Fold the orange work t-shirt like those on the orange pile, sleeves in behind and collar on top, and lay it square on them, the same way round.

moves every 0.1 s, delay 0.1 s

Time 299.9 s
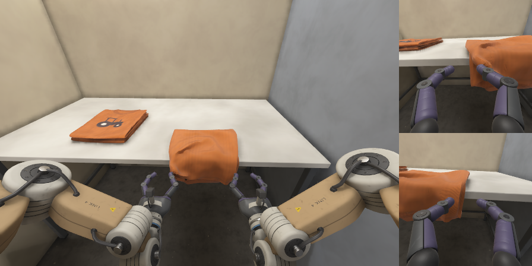C532 R540604342499500600600500501042t500470646i500529647e583557297 L466604342498500600600500502042t500530646i500471647e420563295 E500531

hold
hold
hold
hold
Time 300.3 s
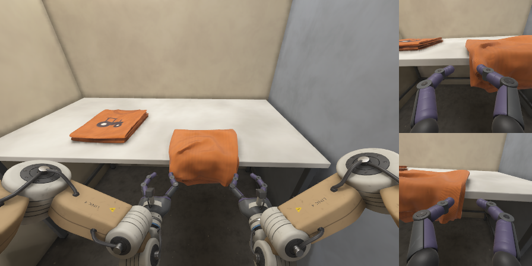C532 R540604342499500600600500501042t500470646i500529647e583557297 L467604342498500600600500502042t500530646i500471647e420563295 E500531

hold
hold
hold
hold
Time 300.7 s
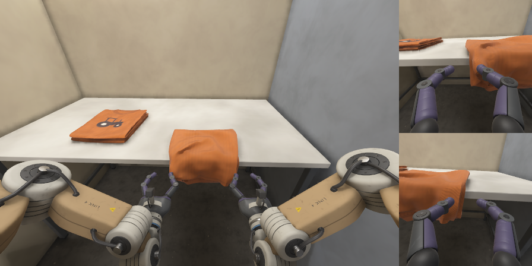C532 R540604342499500600600500501042t500470646i500529647e583557297 L467604342498500600600500502042t500530646i500471647e420563295 E500531

hold
hold
hold
L500498499
